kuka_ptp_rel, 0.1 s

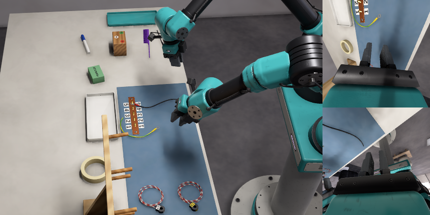R joints -14 40 99 -15 60 -131, 597 -152 942, -23 5 -97, -39 -92 4, 17. L joints 1 32 113 141 -9 -65, 603 149 935, 48 -20 -85, -87 5 -50, 24. Camera 724 1271 2131, -4 -70 -71, -100 1 4

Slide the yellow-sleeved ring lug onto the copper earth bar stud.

L: PTP_REL {A1 -0.56, A2 1.38, A3 -1.75, A4 0.08, A5 -2.31, A6 -2.83}
